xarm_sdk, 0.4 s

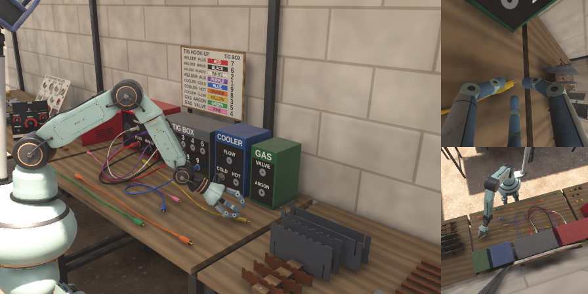R 510 -475 50, 55 -60 -58, -43 -80 42, 33, tips 0 -26 147, 20 12 147, -21 12 146. Base. Camera -529 -1393 782, 68 66 -33, 70 -71 1
arm.set_servo_cartesian([509.7, -475.1, 50.3, 144.2, -44.6, -1.7])
arm.set_gripper_position(199)
arm.move_thumb(0.0, -26.2, 147.5)
arm.move_index(20.4, 11.9, 146.8)
arm.move_middle(-20.8, 12.2, 146.3)
base.move(0.0, 0.0, 0.0)

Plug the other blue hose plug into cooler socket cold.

arm.set_servo_cartesian([484.3, -413.5, 93.0, 144.9, -44.2, -15.8])
arm.set_gripper_position(194)
arm.move_thumb(0.0, -24.5, 146.8)
arm.move_index(20.2, 11.6, 146.4)
arm.move_middle(-20.8, 12.1, 146.4)
